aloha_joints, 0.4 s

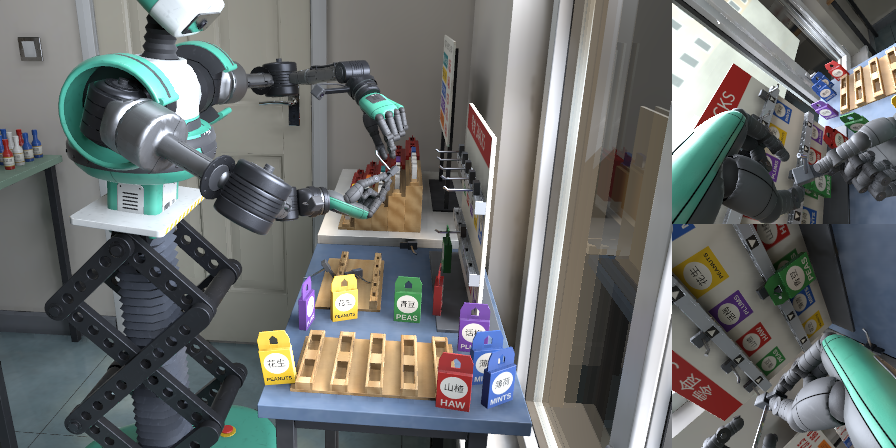R joints 76 25 -110 114 -34 -71 -88, 485 83 226, 66 50 56, 61 7 -79, 0, tips 15 39 124, 16 54 126, 7 45 63, -10 43 56, -22 42 51. L joints 86 66 -73 120 89 -44 -12, 490 108 282, 30 -15 -94, -43 86 -27, 17, tips 15 -24 125, 15 -70 126, 6 -43 74, -10 -40 66, -22 -39 60. Torso joints 257. Base. Camera 528 -1213 583, -11 94 -33, 99 11 0
[1.497, 1.159, -1.274, 2.102, 1.553, -0.775, -0.214, 0.18, 0.015, -0.024, 0.125, 0.015, -0.070, 0.126, 0.006, -0.043, 0.074, -0.010, -0.040, 0.066, -0.022, -0.039, 0.060, 1.327, 0.439, -1.918, 1.992, -0.596, -1.235, -1.529, 0.00, 0.015, 0.039, 0.124, 0.016, 0.054, 0.126, 0.007, 0.045, 0.063, -0.010, 0.043, 0.056, -0.022, 0.042, 0.051, 0.257, 0.000, 0.000, 0.000]

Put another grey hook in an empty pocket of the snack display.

[1.462, 1.170, -1.297, 2.152, 1.379, -0.687, -0.165, 0.18, 0.015, -0.025, 0.125, 0.015, -0.069, 0.126, 0.006, -0.043, 0.074, -0.010, -0.040, 0.065, -0.022, -0.039, 0.060, 1.327, 0.439, -1.918, 1.992, -0.596, -1.234, -1.529, 0.00, 0.018, 0.050, 0.121, 0.018, 0.043, 0.122, 0.007, 0.045, 0.063, -0.011, 0.043, 0.056, -0.021, 0.042, 0.051, 0.257, 0.000, 0.000, 0.000]
